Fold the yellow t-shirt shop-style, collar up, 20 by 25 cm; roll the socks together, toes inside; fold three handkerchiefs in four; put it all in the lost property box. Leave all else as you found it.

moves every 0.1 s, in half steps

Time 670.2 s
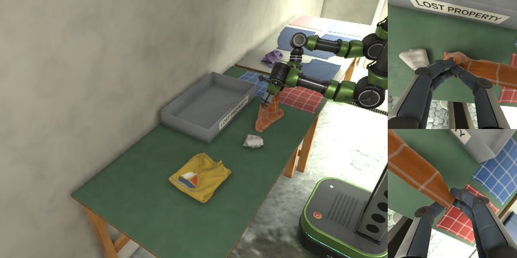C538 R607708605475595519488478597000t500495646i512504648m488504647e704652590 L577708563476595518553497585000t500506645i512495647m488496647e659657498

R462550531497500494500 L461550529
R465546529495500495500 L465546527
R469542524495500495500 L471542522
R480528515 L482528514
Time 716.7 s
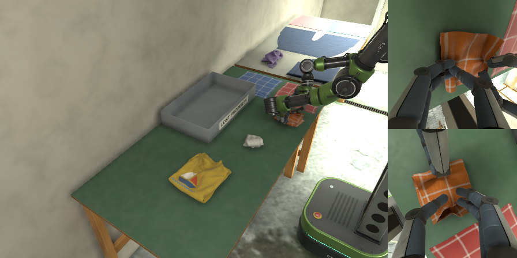C538 R620738587455589491446481582015t500483645i512515647m488515647e715655587 L610745575530591530565457563000t500502644i512496646m488497645e642652510

R497536492
R497536494
R498526496
hold
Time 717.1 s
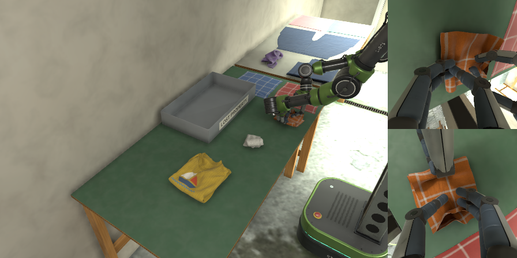C538 R620743587455589491446481582015t500483645i512515647m488515647e712655588 L610745575530591530565458563000t500502644i512496646m488497645e642652510

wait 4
R502498500
R502498502
hold
hold
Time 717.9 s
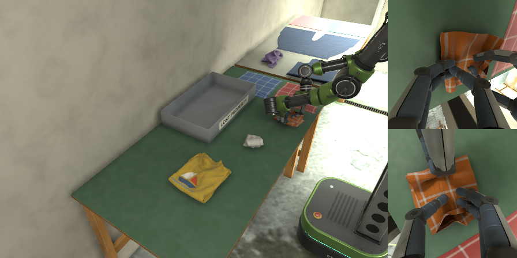C538 R620744587455589491445481582015t500483645i512515647m488515647e712655588 L610745575530591530565457563000t500502644i512496646m488497645e642652510

hold
R502498500t500496500i500505500m500504500 L502502498
R502496500498500498500t500487500i500513500m500513500 L501502496
R502496500496498497500t500480500i500521500m500521500 L499502494
R502498500493496495500t500475500i500525500m500526500 L499502492
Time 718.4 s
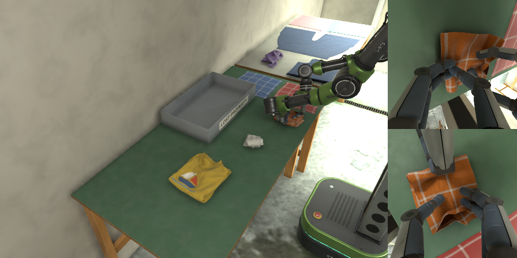C538 R620744587455589490445481582029t500476645i512522647m488522647e711654588 L609745575530591530565458563000t500502644i512496646m488497645e642652510

R500498500493496495500i500519500m500519500 L499502492
R500498500493496495500 L497500492
L497498492
R502498500496498497500 L497498492
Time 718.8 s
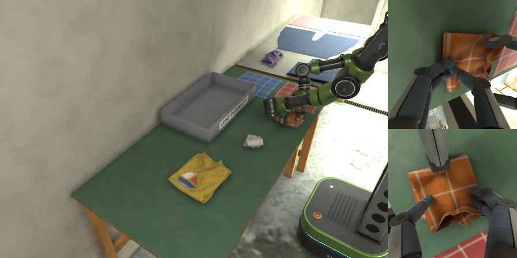C538 R620744587458590486443487581072t500455645i512543647m488544647e708654589 L609745574530591530565458564000t500502644i512496646m488497645e641652510

R502498500496498497500 L497498492
L497498492
R502500500498498498500 L497498492
R502500500498498498500 L497498492
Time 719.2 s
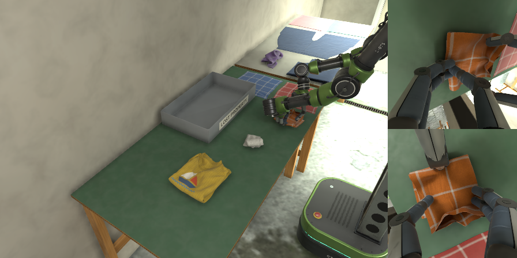C538 R620744587460590483442489581072t500455645i512544647m488544647e707653590 L608745572530591530565458564000t500502644i512496646m488497645e641652509

R502500500498498498500 L497498492
R502498500498498498500 L497500490
R502498500498498498500 L497500490
L497500492
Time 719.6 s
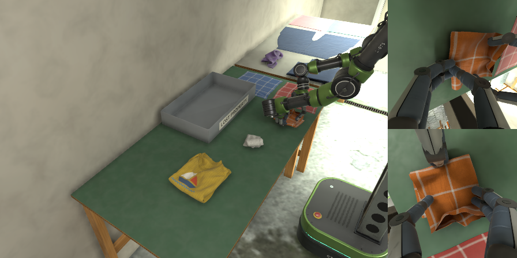C538 R620744587461590482441491580072t500455645i512544647m488544647e706653590 L607745571530591530564458564000t500502644i512496646m488497645e641652509

L497498492
R502498500498500498500 L497498492
L497498492
L497498492
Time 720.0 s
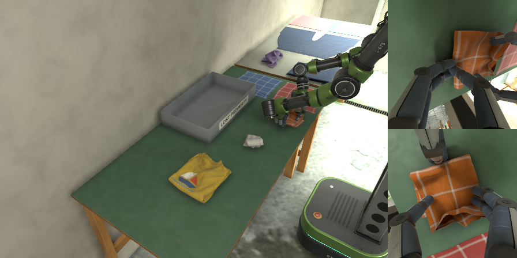C538 R620744587462590481441492580072t500455645i512544647m488544647e705653591 L606745570530591530565458564000t500502644i512496646m488497645e640652509

L497498492
R502500500498498498500 L497498492
L495498491
L492498487t500496498i500504498m500503499
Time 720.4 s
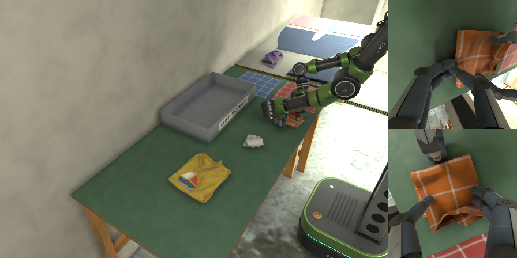C538 R620744587463590480440493580072t500455645i512544647m488544647e704652591 L605745569530591530565458564000t500502644i512496646m488497645e640652508

L488498483t500501500i500499500m500499500
L487498479
L485498476
R502498500 L483498474i500501500
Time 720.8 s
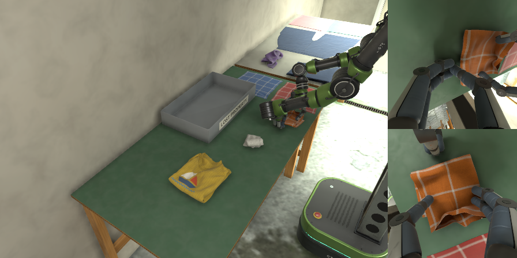C538 R620744587463591479440494580072t500455645i512544647m488544647e704652591 L603745566530591530564457564000t500504644i512495646m488495646e638652508

L480498470t500499500
L480500468
L479500466i500502499
L477500465
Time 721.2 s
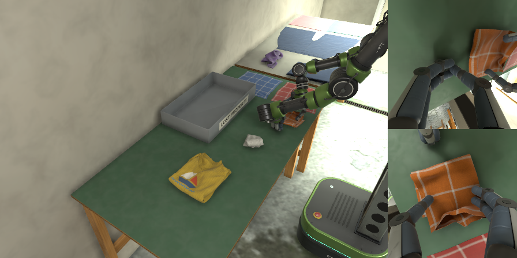C538 R620744587463591479440494580072t500455645i512544647m488544647e704652591 L599745561530590530564457564000t500504644i512495646m488495646e636651507

L475498463
L475498463
L477498465t500498499m500501500
L479498466
